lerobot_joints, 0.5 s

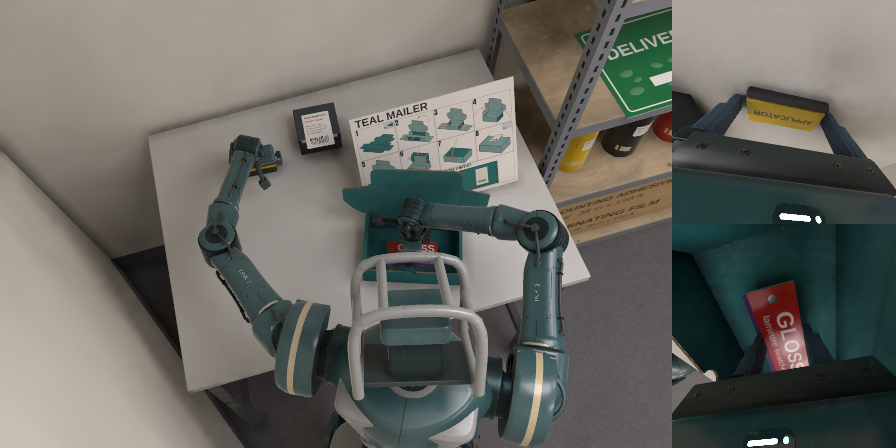R joints 100 -1 -117 85 -76 64 -18, 422 62 830, 1 0 -100, 99 14 1, 49. L joints 76 53 -87 50 81 -60 23, 606 530 815, 32 14 -94, -40 92 0, 110. Torso joints 342. Base. Camera -243 -17 2324, 42 17 -89, 23 -97 -8
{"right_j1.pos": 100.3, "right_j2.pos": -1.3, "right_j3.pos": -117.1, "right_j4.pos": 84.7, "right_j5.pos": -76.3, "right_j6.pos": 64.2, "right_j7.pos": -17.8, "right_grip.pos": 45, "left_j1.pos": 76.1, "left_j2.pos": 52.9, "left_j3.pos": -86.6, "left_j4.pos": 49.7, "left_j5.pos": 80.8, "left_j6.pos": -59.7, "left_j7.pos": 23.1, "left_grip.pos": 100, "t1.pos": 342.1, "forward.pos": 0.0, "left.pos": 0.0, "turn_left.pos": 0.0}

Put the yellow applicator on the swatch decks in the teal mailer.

{"right_j1.pos": 101.8, "right_j2.pos": -0.3, "right_j3.pos": -115.8, "right_j4.pos": 86.1, "right_j5.pos": -75.3, "right_j6.pos": 65.1, "right_j7.pos": -17.8, "right_grip.pos": 78, "left_j1.pos": 77.3, "left_j2.pos": 53.3, "left_j3.pos": -86.2, "left_j4.pos": 50.1, "left_j5.pos": 80.5, "left_j6.pos": -61.1, "left_j7.pos": 22.9, "left_grip.pos": 80, "t1.pos": 342.3, "forward.pos": 0.0, "left.pos": 0.0, "turn_left.pos": 0.0}
